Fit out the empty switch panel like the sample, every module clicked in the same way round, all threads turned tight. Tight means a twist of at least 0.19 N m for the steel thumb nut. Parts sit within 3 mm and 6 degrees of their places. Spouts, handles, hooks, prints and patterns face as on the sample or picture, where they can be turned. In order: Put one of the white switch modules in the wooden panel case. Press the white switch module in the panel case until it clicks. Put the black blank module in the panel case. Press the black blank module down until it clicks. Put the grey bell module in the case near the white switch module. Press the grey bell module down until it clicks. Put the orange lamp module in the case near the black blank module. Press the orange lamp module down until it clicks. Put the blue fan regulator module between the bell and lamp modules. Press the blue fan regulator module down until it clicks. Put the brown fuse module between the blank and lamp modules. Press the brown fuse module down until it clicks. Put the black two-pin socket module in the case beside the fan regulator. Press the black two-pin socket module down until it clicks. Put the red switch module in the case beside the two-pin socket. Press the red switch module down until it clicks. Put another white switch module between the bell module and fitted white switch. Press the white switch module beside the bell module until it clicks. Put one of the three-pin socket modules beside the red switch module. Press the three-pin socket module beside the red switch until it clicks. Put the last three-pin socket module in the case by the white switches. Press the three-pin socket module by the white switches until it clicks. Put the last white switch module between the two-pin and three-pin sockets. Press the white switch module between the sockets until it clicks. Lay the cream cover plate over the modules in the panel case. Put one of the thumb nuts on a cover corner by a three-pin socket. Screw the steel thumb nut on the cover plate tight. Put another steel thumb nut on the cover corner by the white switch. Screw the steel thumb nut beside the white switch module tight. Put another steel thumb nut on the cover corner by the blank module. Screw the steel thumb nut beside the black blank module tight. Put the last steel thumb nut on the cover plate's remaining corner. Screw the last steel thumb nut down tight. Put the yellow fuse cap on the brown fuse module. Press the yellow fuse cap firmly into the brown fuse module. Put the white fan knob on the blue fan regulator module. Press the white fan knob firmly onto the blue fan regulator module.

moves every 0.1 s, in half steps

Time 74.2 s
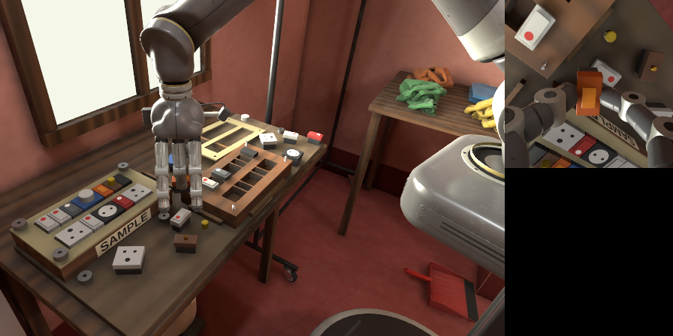C534 R473605398503600491508491401018t500478675i530600674m500519677r470600674e551479398

R572500609501550494500i500497501r500497501
R572500609499550496500i500496502r500496502
R568502604499546496500e534486526
R565504597499542496500
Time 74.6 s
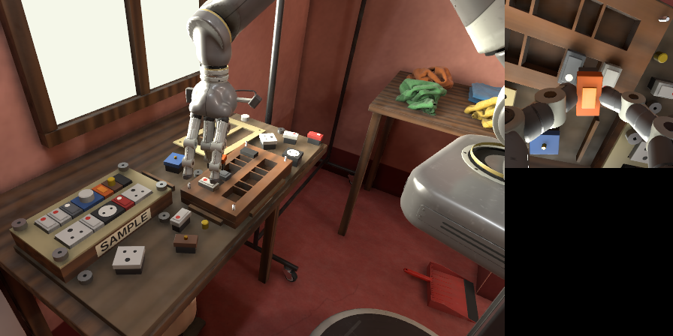C534 R488605422503599489471491405018t500478675i530596676m500519677r470596676e560474405

R558512584499538496500
R548518572499532496500
R534518552500522497500
R519516531500514497500
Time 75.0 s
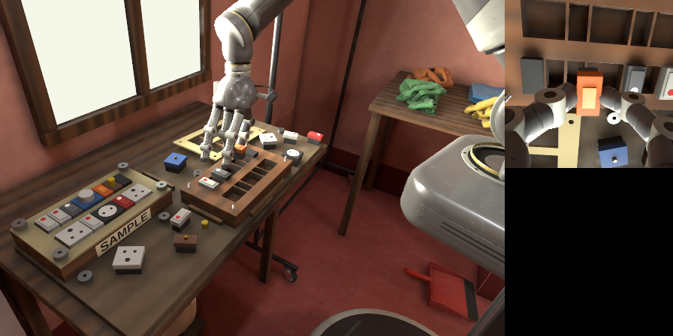C534 R498608436503599488450491414018t500478675i530595676m500519677r470595676e564475411

R510510515
hold
R500500500501500502500
hold
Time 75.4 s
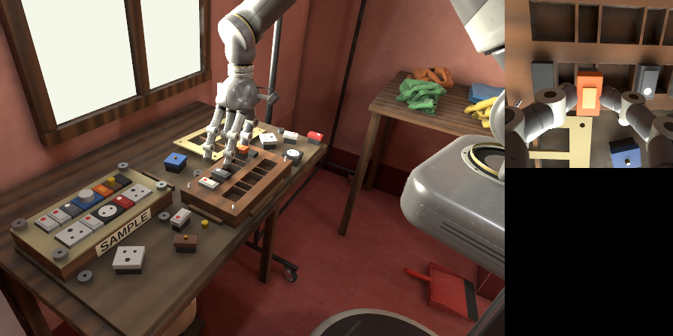C534 R500610439503599488446491416018t500478675i530595676m500519677r470595676e564476412

hold
R500508500
R500516500502498499500
R500518500
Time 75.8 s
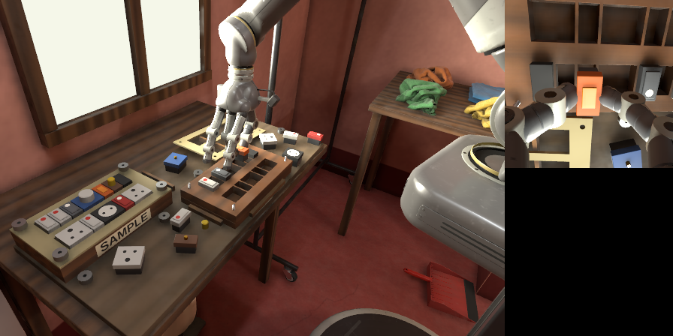C534 R500611439503599488447492416018t500478675i530595676m500519677r470595676e563477413

R499516498
R500512500
R500510500
R498506501
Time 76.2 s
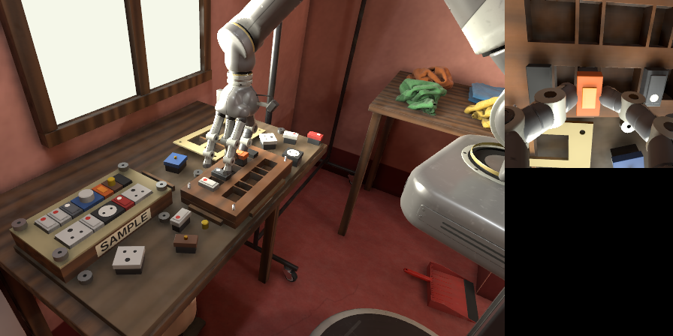C534 R500614439503599489447492416018t500478675i530595676m500519677r470595676e562478413

R497504503
R498504501504500505500
R503506497505500509500
R505512496506500511500
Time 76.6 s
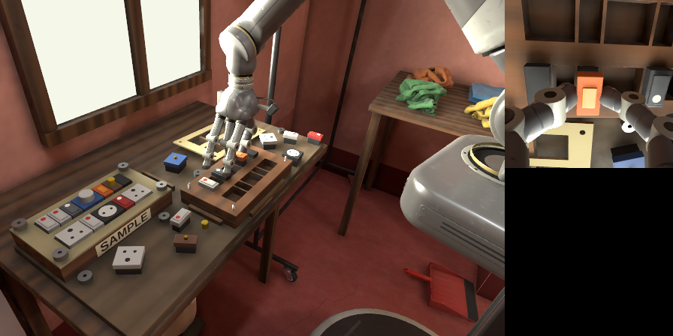C534 R500615439500600491447492415018t500478675i530595676m500519677r470595676e562477413

R505518496505500509500
R503514497504500505500
hold
hold
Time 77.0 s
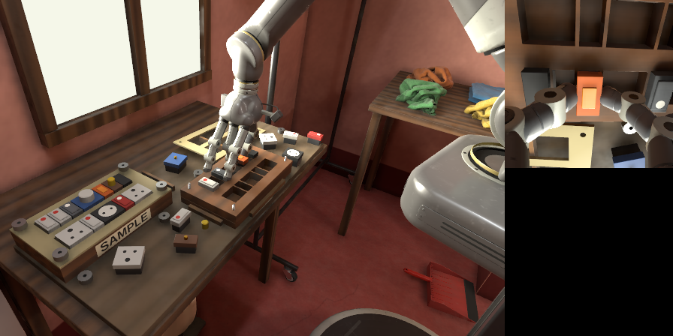C534 R500618439496600494447492415018t500478675i530595676m500519677r470595676e563476413

Rt500514495m500479492
R500502500500498500500t500505499m500493498
Rt500499500m500501500
R500500500500498500500t500498500m500502500
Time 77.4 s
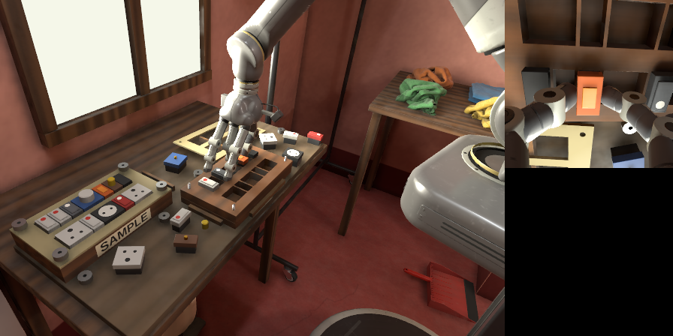C534 R500618439496600494448492415020t500477676i530595676m500521678r470595676e563476413

R502492499t500497500m500503500
R500480497t500496500m500503500
R495466494498500501500
R493460488496500501500i500502499r500502499
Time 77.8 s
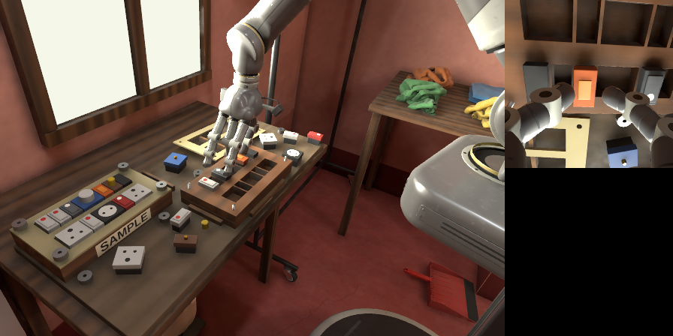C534 R500612438495600493449491415028t500473676i530595676m500524678r470595676e565474412

R485470478494502502500i500515491m500502500r500515491
R482486471493502503500t500499500i500517491r500517491
R487498477493502503500t500499500i500516490r500516490
R491504489i500516489m500501500r500516489
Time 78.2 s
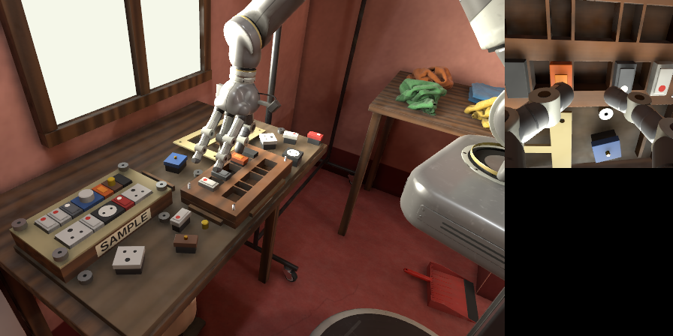C534 R497610433493599488448486416030t500472676i530612667m500526678r470612667e567473411

R496510495t500499500i500512491r500512491
R499514498i500510492r500510492
R503518503
R504524505i500503497r500503497
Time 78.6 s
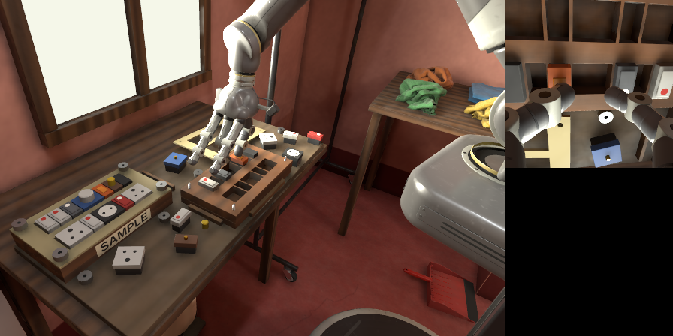C534 R497612433493599488448486416028t500475674i530622659m500526678r470622659e566474412

R504530505
R501538502t500494502
R500540497t500491504i500504497
R498542494t500488506
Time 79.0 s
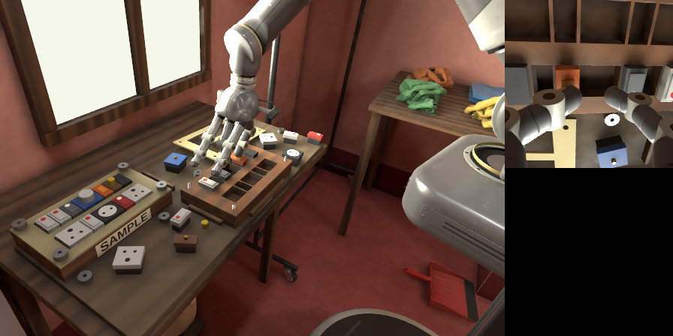C534 R497614434493599490447488416022t500481670i530623658m500526678r470622660e564475412

Rt500485507i500502498r500504496
Rt500482508
Rt500480509
Rt500478509r500502498
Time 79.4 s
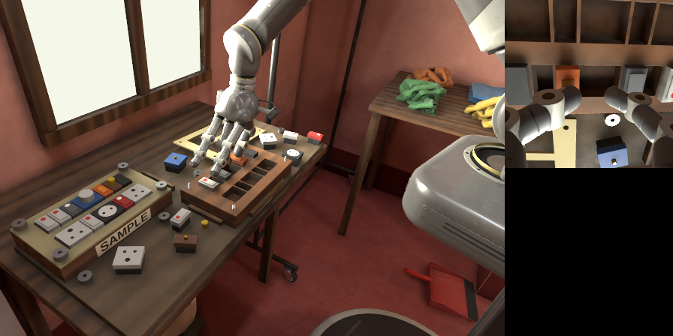C534 R497614434494599491447489416023t500480671i530625657m500526678r470622659e564475412

Rt500476510
R498544494t500475509
R499546496t500474509r500505496
R497504503500500500500t500476507
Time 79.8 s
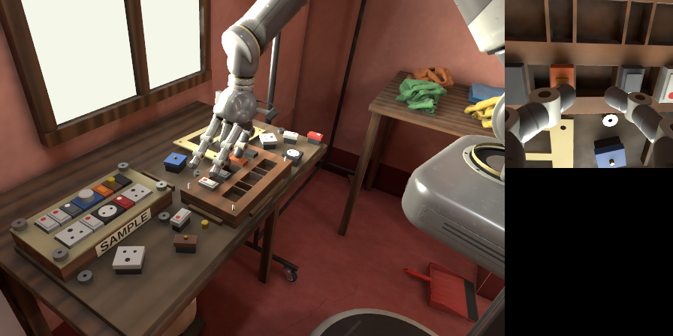C534 R497614433494599491447490416030t500473675i530625657m500526678r470623659e564475411

Rt500476506r500504497
Rt500481504r500501499
Rt500486502
Rt500488502
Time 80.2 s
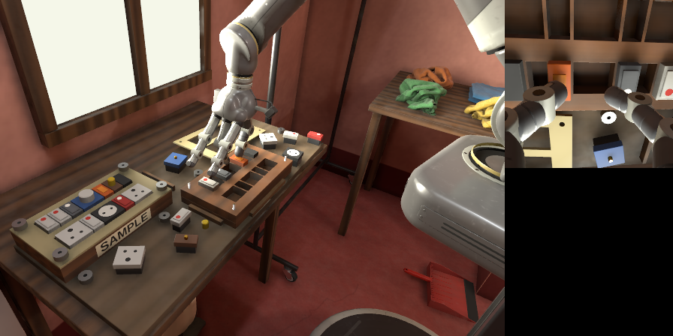C534 R496613433495600492447490416037t500466679i530625657m500526678r470624658e563475410

Rt500487501m500502500
R504508505t500478499m500511500r500502498
R502500506496502501500t500477499
R483488508498518501500t500492498
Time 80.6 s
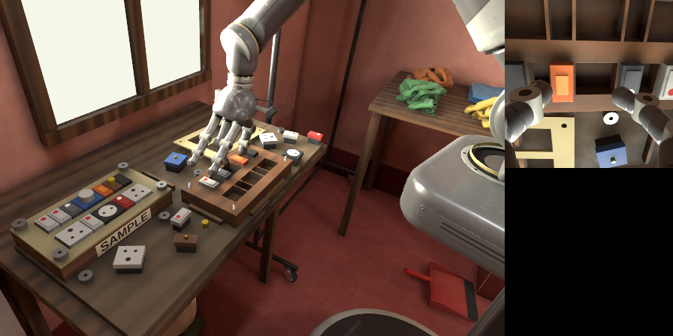C534 R496613435494599491445489417064t500448678i530625657m500535678r470623659e564475411

R463478509500536500500t500507497
R440484512500558497500t500513498
R421494520502578496500
R408500523502590496500
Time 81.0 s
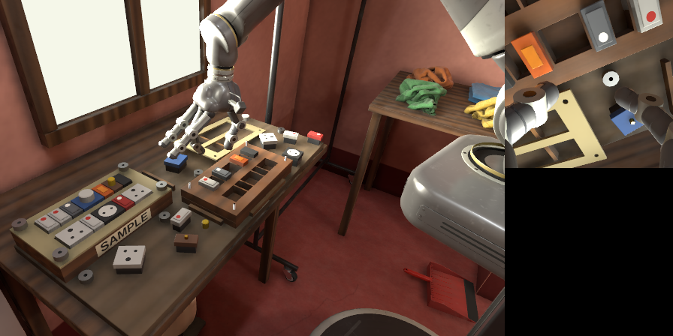C534 R484610437493600494416491446057t500457676i530625657m500537678r470623659e557478407

R402504522501594494500
R407514521501592494500
R414522521502584496500
R434524514502564499500
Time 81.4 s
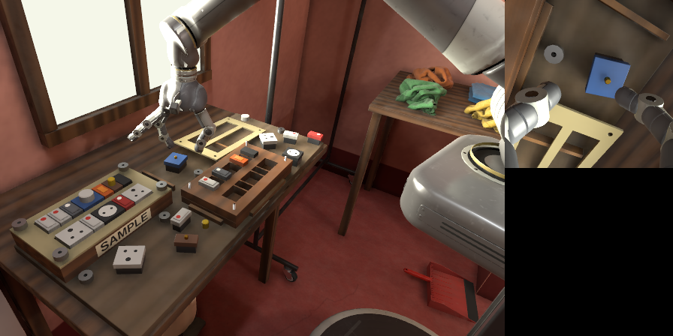C534 R464612442496600498401496512054t500459676i530625657m500537678r470623659e541493401

R456520509502542499500
R479512506500520500500
R494504502501506502500
R501500502
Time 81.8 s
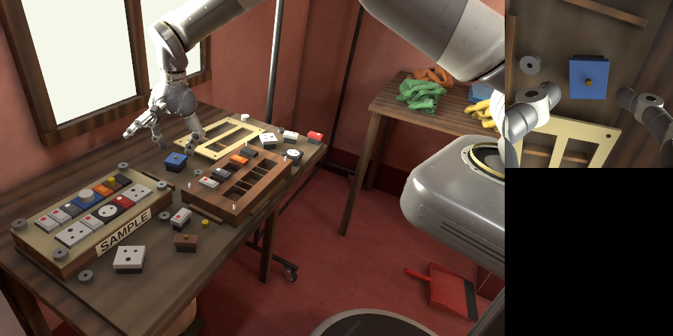C534 R458615443496600500405497532054t500460676i530625657m500537678r470623659e536500400

hold
hold
R500506500
R499512498
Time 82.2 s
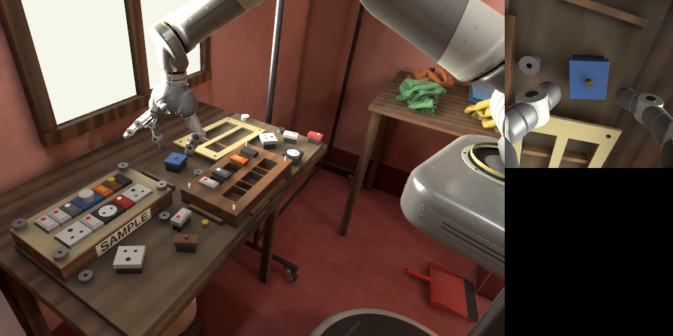C534 R458616443496600500405496532054t500460676i530625657m500537678r470623659e536500400

R499522498502498499500
R499526498
R499528498
R500526500
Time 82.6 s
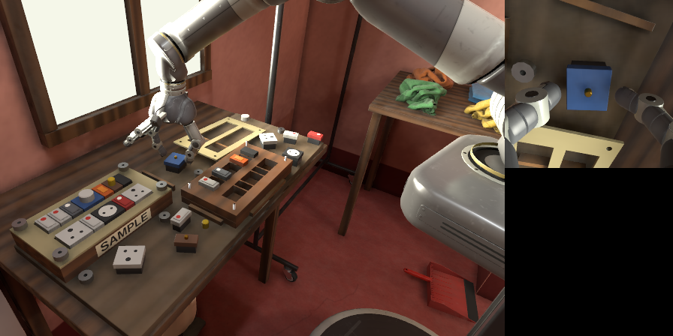C534 R457622443497600500405497531054t500460676i530625657m500537678r470623659e534503400

R501522502
R500514500
R500506500
R500502500
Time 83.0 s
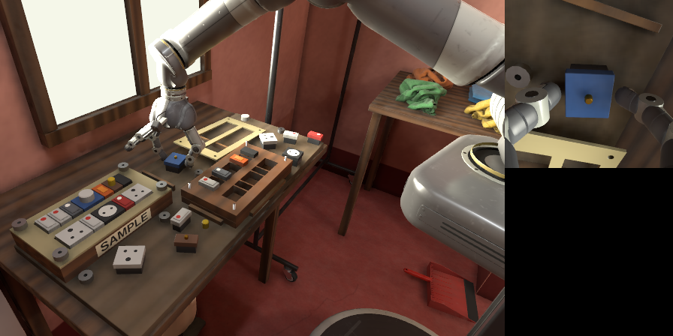C534 R457624443497600501405497531054t500460676i530625657m500537678r470623659e533505400

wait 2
Rt500505500m500495500r500502498
hold
Rt500505500
Rt500506499m500496500
